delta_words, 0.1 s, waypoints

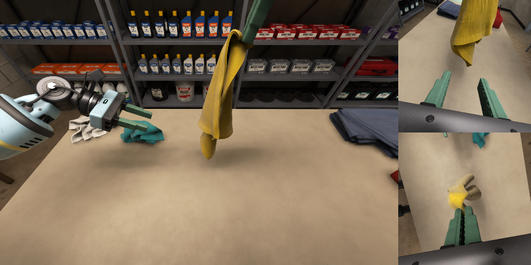R 93 80 336, -26 97 0, 0 0 100, 4. L -155 297 336, 91 42 0, 0 0 -100, 45. Base. Head 0 46. Camera 1339, 0 72 70, 100 0 0

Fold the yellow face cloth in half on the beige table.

R right 1 away 1 tipaway 0 close 4 L up 1 tipaway 0 B500500500 E500498
